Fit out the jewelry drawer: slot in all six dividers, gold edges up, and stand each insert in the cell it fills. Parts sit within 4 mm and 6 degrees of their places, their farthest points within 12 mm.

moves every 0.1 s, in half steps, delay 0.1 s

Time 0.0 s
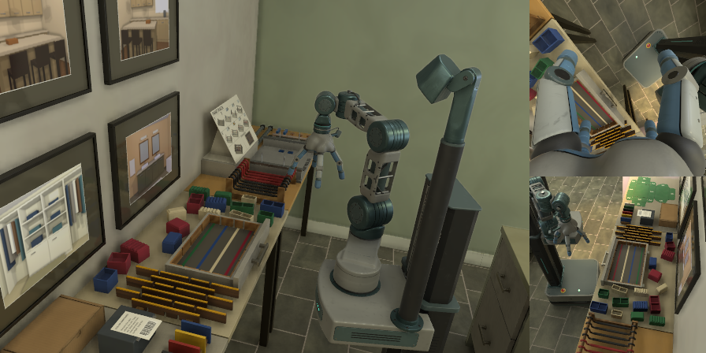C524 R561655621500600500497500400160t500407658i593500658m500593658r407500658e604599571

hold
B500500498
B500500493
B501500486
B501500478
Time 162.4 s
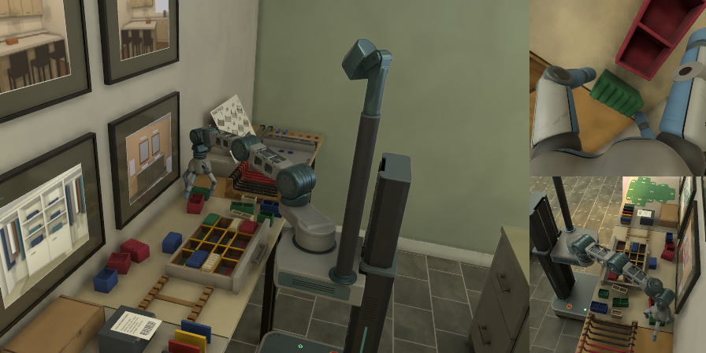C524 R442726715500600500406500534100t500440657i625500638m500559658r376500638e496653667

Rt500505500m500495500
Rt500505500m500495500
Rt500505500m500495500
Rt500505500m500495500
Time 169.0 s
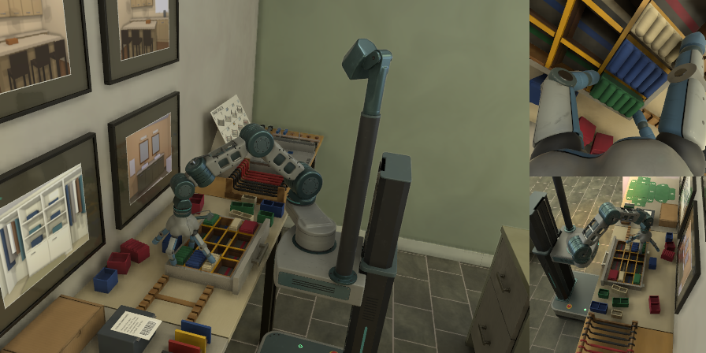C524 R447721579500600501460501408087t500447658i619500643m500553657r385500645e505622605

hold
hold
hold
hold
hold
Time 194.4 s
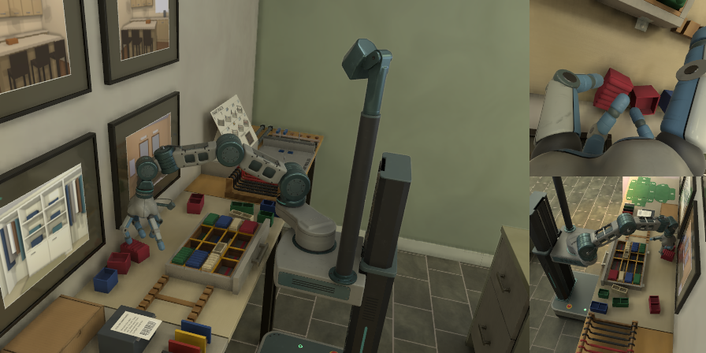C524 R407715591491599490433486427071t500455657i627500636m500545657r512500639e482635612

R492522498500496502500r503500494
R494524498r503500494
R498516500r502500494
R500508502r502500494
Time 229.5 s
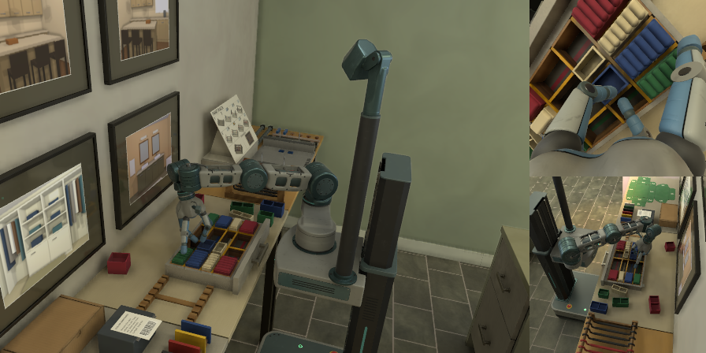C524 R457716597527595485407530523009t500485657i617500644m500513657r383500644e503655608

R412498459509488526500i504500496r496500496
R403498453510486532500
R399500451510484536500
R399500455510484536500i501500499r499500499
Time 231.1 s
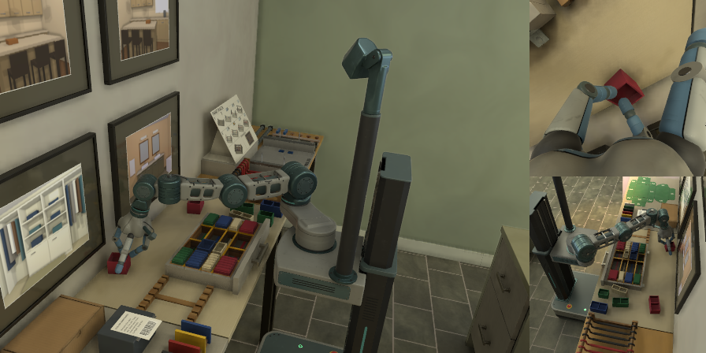C524 R401719572472596500404472498011t500485657i624500638m500515657r376500638e486666595

hold
hold
hold
R500504500
R500510500
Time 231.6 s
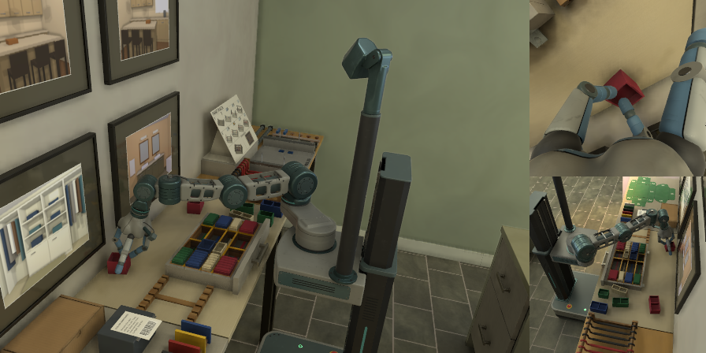C524 R401719572472596499404472498011t500485657i624500638m500515657r376500638e486667595

R500520500
R500526500
R500524500
R500516502
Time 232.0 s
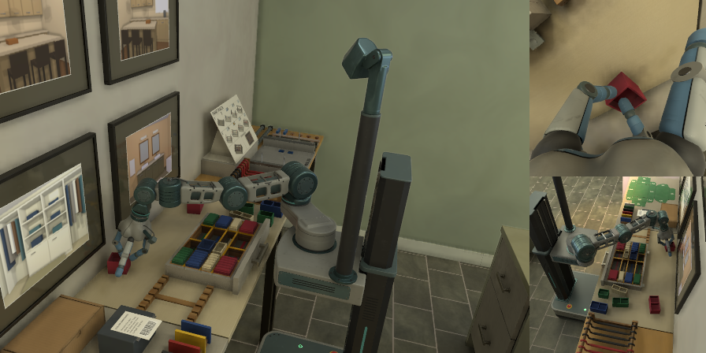C524 R401723572472596499404472498011t500485657i624500638m500515657r376500638e486669596

hold
hold
hold
Rt500505500m500495500
hold
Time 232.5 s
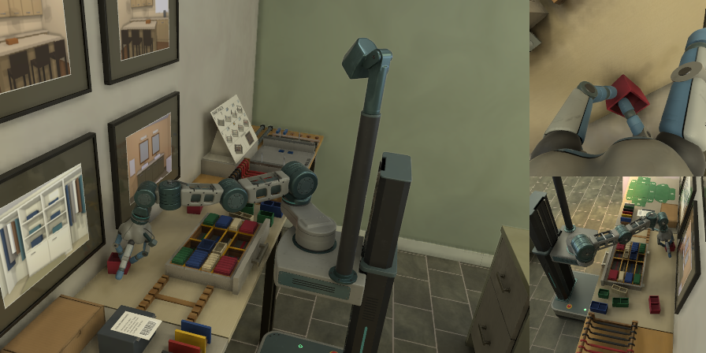C524 R401725572472596499404472498011t500485657i624500638m500515657r376500638e486671596

Rt500505500m500495500
Rt500505500m500495500
Rt500502499m500497498
Rt500502498i498500502m500496497r502500502
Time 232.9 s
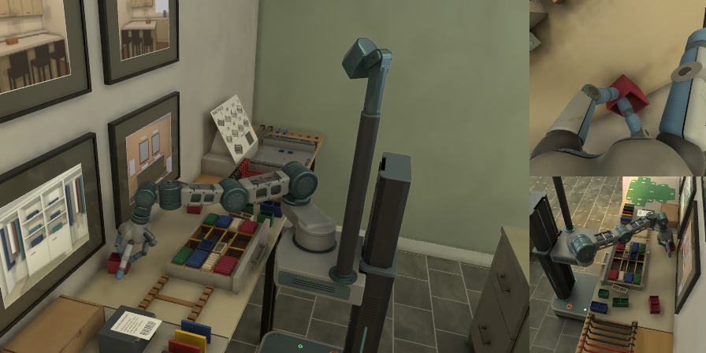C524 R401725572472596499404472498002t500490658i624500638m500511658r376500638e486670596

Ri497500503r503500503
Ri496500503r504500503
Ri497500503r503500503
hold
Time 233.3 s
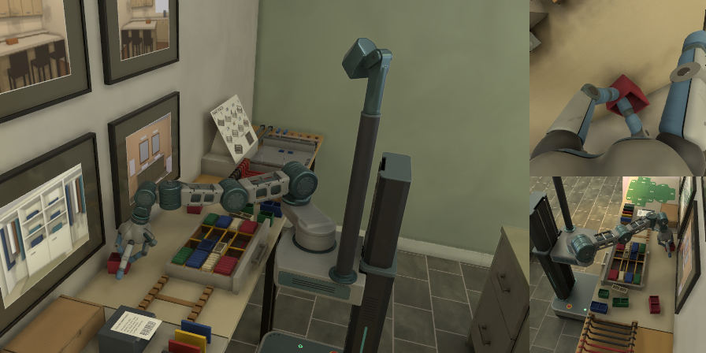C524 R401725572472596499404472498002t500490657i620500641m500511657r379500641e486671596

Ri495500504r505500504
Ri498500502m500497499r502500502
hold
R500498500i499500500r501500501
R500492500i501500499r500500499
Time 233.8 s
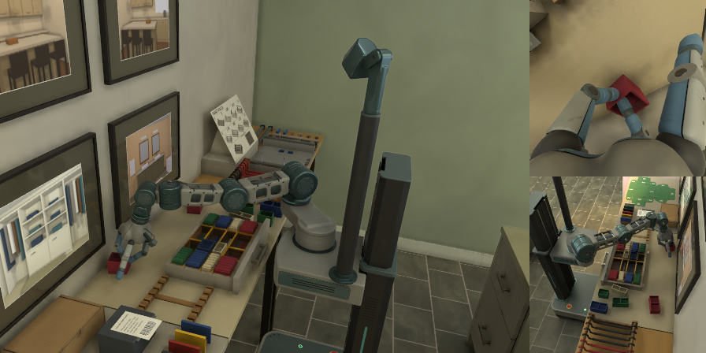C524 R401725572472596499404472498002t500490657i618500644m500511657r382500644e486671596

R502480500i500500499r499500499
R508456500i498500502m500496498r499500499
R516434501r503500502
R528418503500498500500
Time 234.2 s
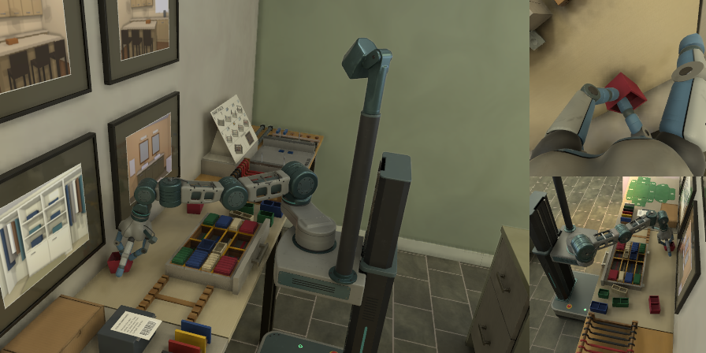C524 R402721572472596499404472498003t500490657i617500644m500511658r382500643e487667596

R544420504500496500500i500500499
R565438509500492500500i503500497
R581460512500486500500e586438531
R597482517500476500500
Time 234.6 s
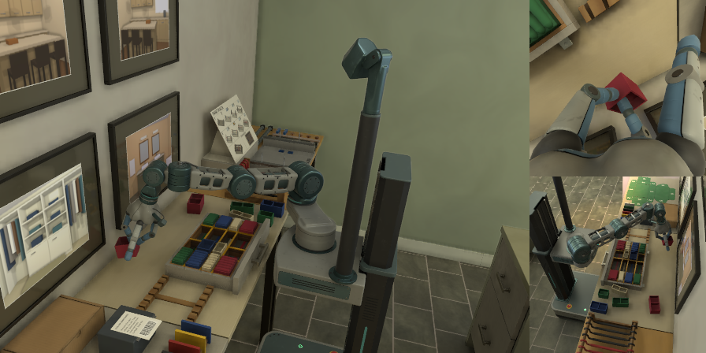C524 R411705573471596498404471495003t500490657i616500645m500511658r386500646e495657597

R605492520500470498500e610470532
R585498515500472498500e589478521
R561500511500478498500e567460514
R547504510500482498500e551428515
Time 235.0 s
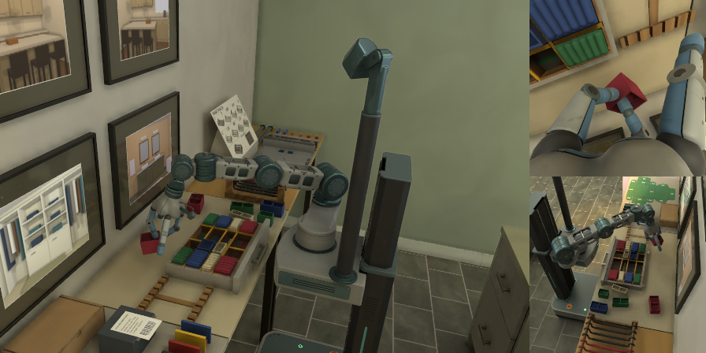C524 R430702577472596494407471478003t500490657i618500643m500511658r386500646e516649603

R547500510498484498500e541408520
R557498515498480498500e547410524
R577500526500472498500e560408527
R594500531500464500500e568408530
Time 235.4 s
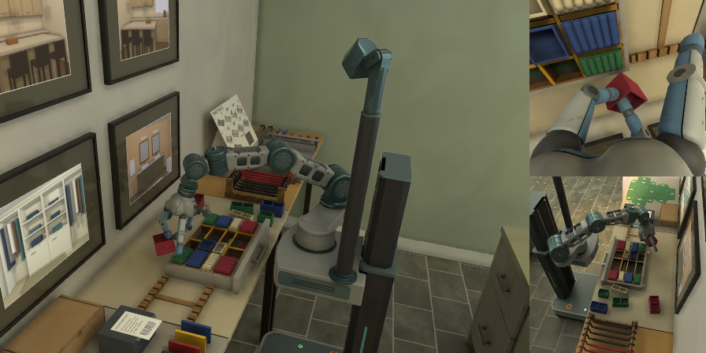C524 R440703579473596490411471465003t500490657i618500643m500511658r386500646e526632606

R598500533500460498500e566420533
R594502535500460498500e558434533
R590502535500460498500e552442535
R590502537500460496500e548450535
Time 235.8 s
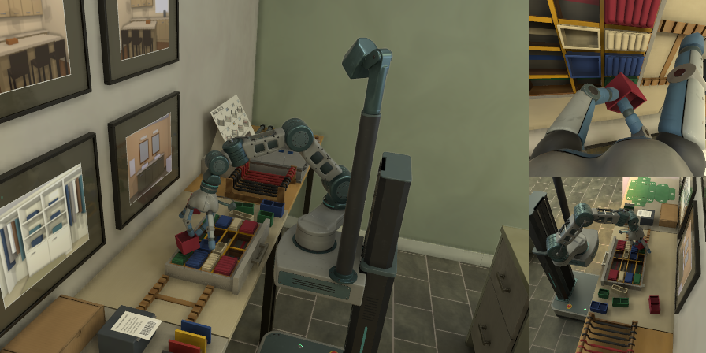C524 R459703585476596483424470442003t500490657i618500643m500511658r386500646e541615613

R588502535500460496500e544458534
R584502532500462496500e540462532
R576502528502462498500e535470526
R567500524502460498500e529478522
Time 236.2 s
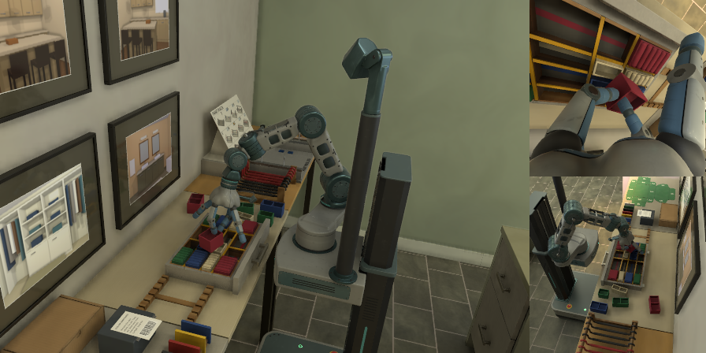C524 R478703592482596477443471423003t500490657i618500643m500511658r386500646e551605620

R557500521500460498500
R545504516500464498500
R533508510502472498500
R520512505502480498500
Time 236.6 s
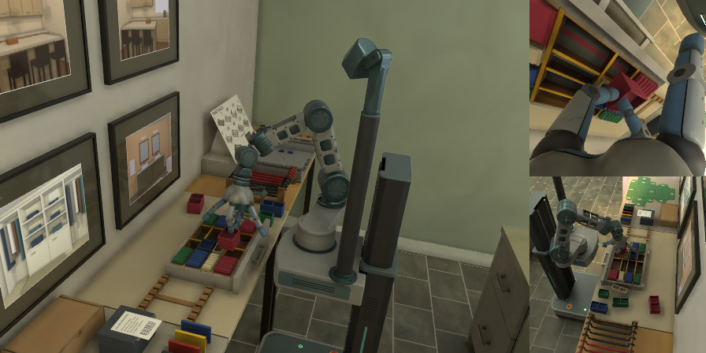C524 R490703596489596473466471410003t500490657i618500643m500511658r386500646e557602623

R510518503500488498500
R504522502500494498500
R502516502
R500510500
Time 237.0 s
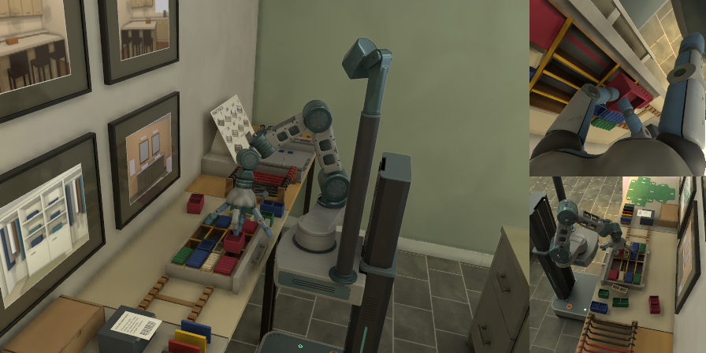C524 R493706597493596472476472407003t500490657i618500643m500511658r386500646e555603623

hold
hold
hold
R500500500
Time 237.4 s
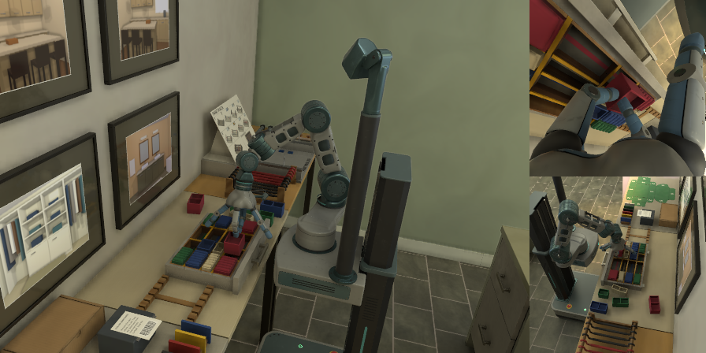C524 R493708597493596473476472407003t500490657i618500643m500511658r386500646e555603623

hold
hold
R500500500
hold
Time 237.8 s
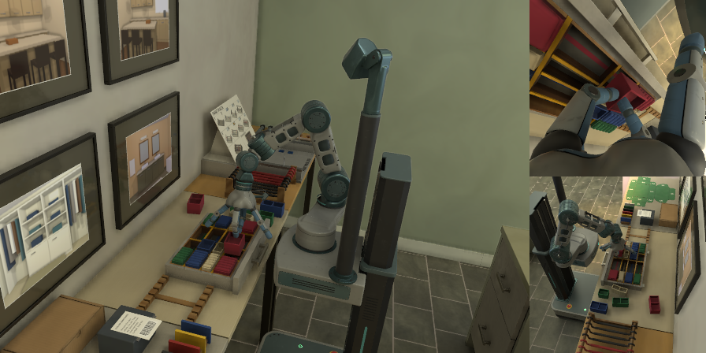C524 R493708597493596473476472407003t500490657i618500643m500511658r386500646e554603623

hold
hold
R500500502496500500500
R500500502490500503500
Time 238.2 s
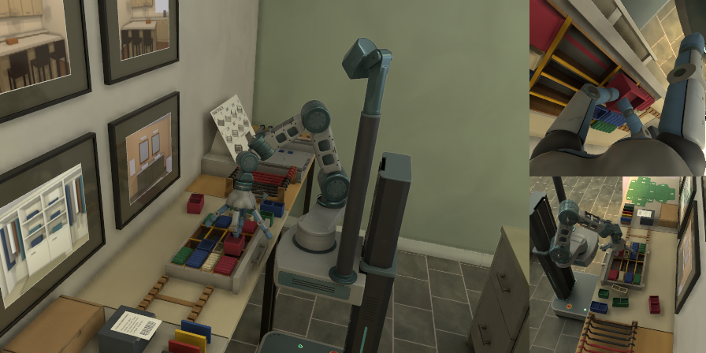C524 R493708597493596473476472407003t500490657i618500643m500511658r386500646e554603623

R500502504482500505500
R500504504478500505500
R500512504482500503500
R500520502488500503500
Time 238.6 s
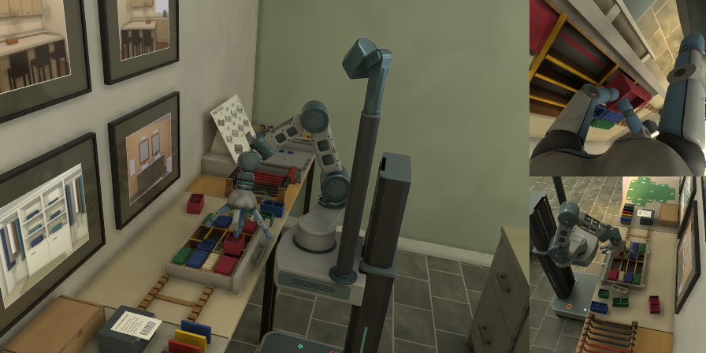C524 R493708597490592463477462411003t500490657i618500643m500511658r386500646e554604626

R500534500
R500544500
R500546500
R502540500
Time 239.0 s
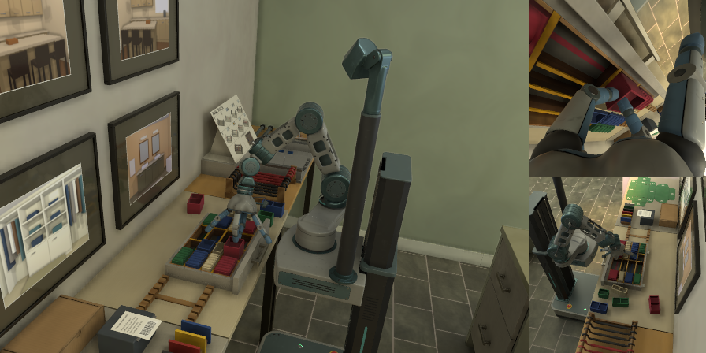C524 R493715598490590458477457413003t500490657i618500643m500511658r386500646e549606628

R502526500
R500512502
R500504500
hold
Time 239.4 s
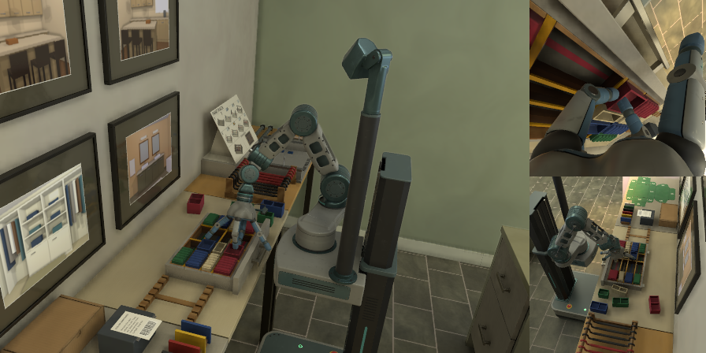C524 R493721598490590458477457413003t500490657i618500643m500511658r386500646e545608628

R500500500
hold
Rt500501500m500495497
hold
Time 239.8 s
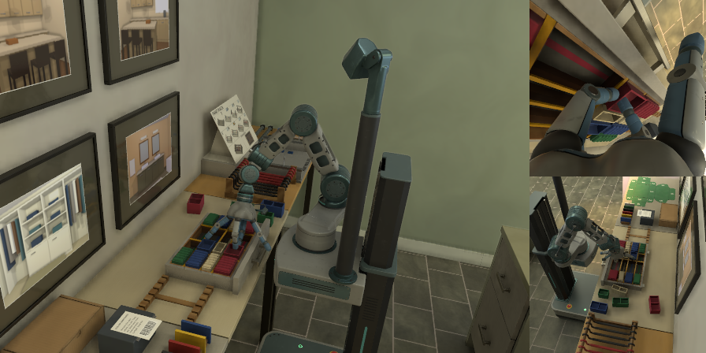C524 R493721598489590458477457413003t500490657i618500643m500511658r386500646e545608628

Rm500497499
Rt500500499m500500501
R500498500t500498500m500502500
Rt500495500m500503499
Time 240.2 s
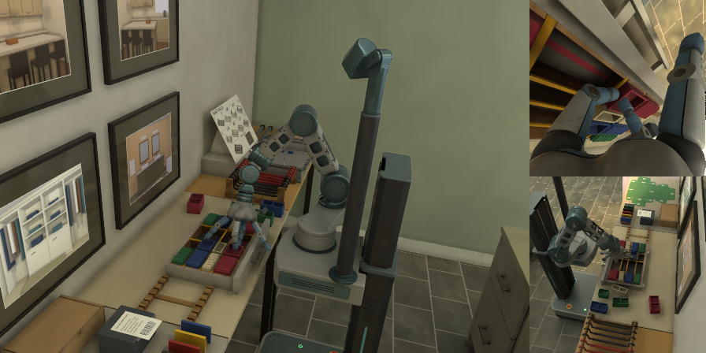C524 R493721598489590458477457413004t500490657i618500643m500513659r386500646e545608628

R500496500t500496500m500503499
R500490500
R500472502i501500499r498500498
R502446504i503500497r494500496
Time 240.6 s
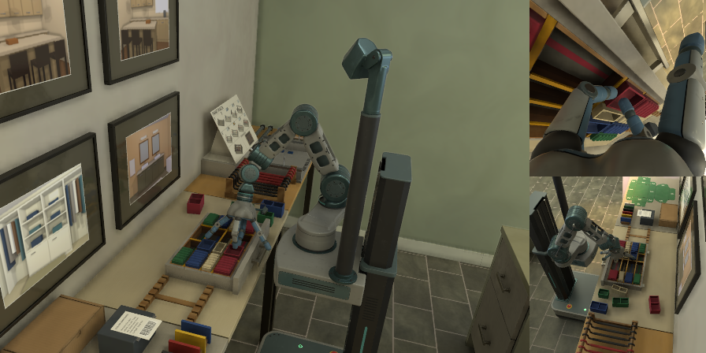C524 R493720598489590458477457413011t500486657i618500643m500515658r386500646e546608628

R505428514i504500496r493500495
R509422526502500500500i504500496r494500495
R516436545504500500500t500499501i503500497r496500496
R525460561506500500500r497500497
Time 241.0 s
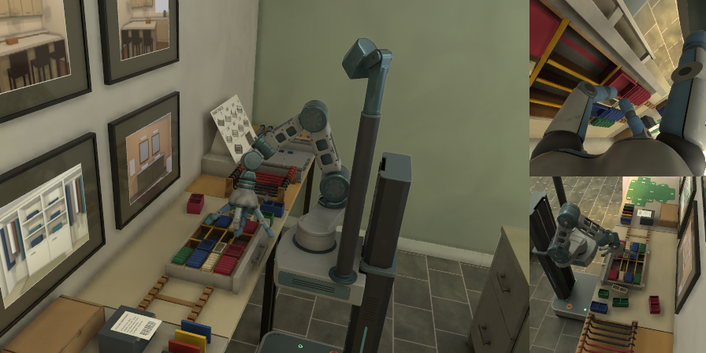C524 R494707601489590459477457413012t500485657i622500640m500516658r379500641e555603628

R530482579508500500500
R535494590510500497500e536502502
R539500598512502497500
R541500602514502499500
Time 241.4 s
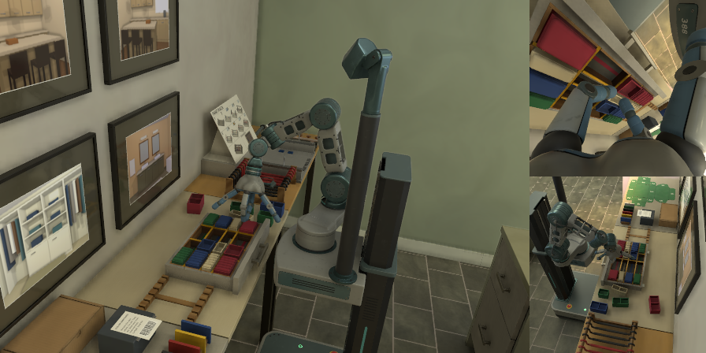C524 R500701616489593464477462410013t500484658i623500638m500516658r377500638e564602629

R540502606516500499500
R542504606516500499500
R542510604516500499500
R542518604516502499500
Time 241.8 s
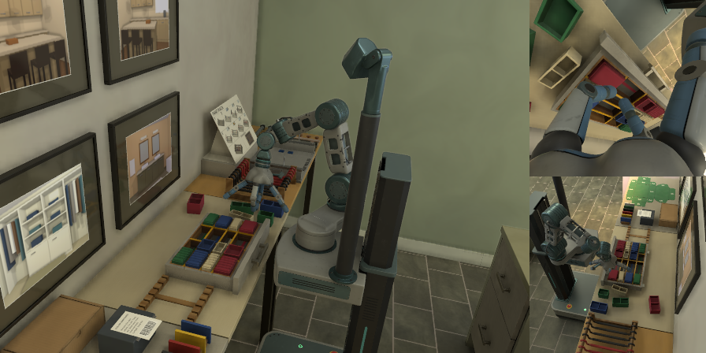C524 R509702638489596473476471407013t500484658i623500638m500516658r376500638e570602630

R537532600514502499500
R535542594512500499500
R530550580510500499500
R523554563510500499500
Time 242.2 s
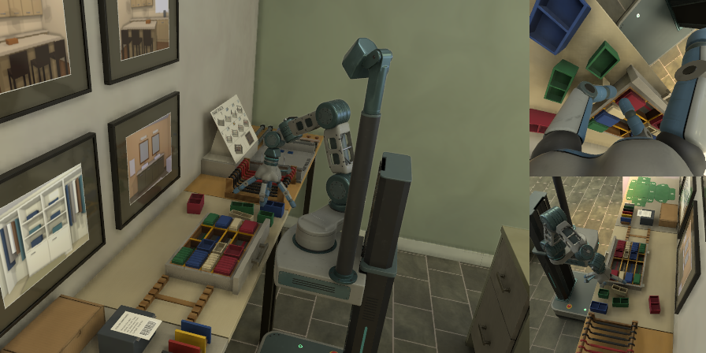C524 R517707660489598482476479405013t500484658i623500638m500516658r376500638e571603635

R516548545e491524524
R509538528e493522518
R505526514e493510512
R500514506
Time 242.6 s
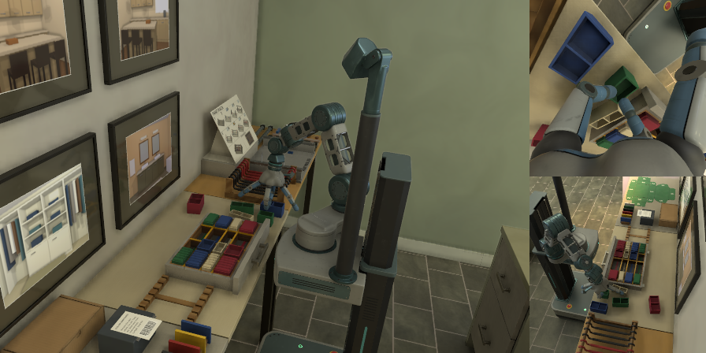C524 R521717670489598485476483404013t500484658i623500638m500516658r376500638e568608641

R498506502
R500502500502500500500
hold
hold
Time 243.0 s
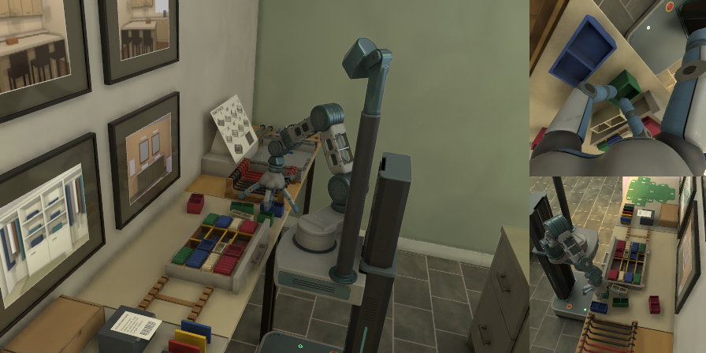C524 R521719671489598486476484404013t500484658i623500638m500516658r376500638e568608642

hold
R500504498
R500510498
R500520498
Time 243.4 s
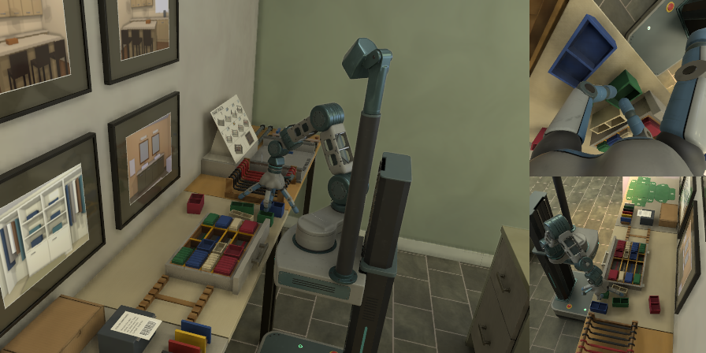C524 R521720671489599486476484404013t500484658i623500638m500516658r376500638e567608642

R500526500
R500522500
R500514502
hold
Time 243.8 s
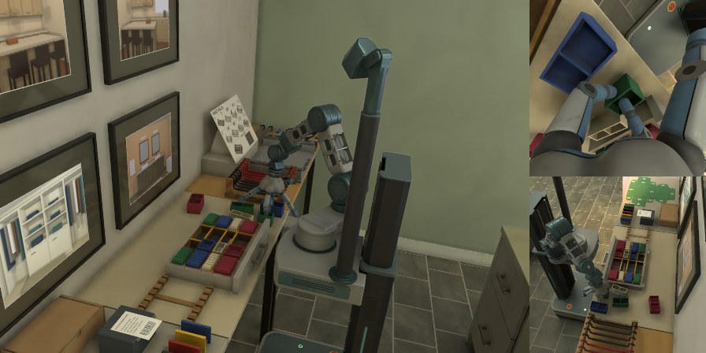C524 R521724671489598486476484404013t500484658i623500638m500516658r376500638e566610644

R500502500
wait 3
Rt500506500m500494500
hold
Rt500506500m500494500
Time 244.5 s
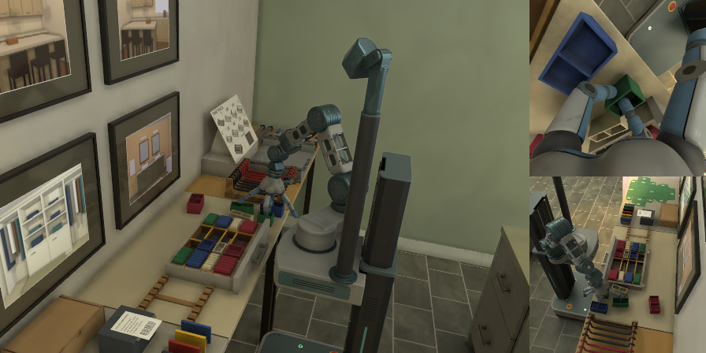C524 R521725671489599486476484404011t500485658i623500638m500515658r376500638e565610644

Rt500506499m500494499
Rt500503498m500496498
Ri497500503m500495497r503500503
Ri495500504r504500504
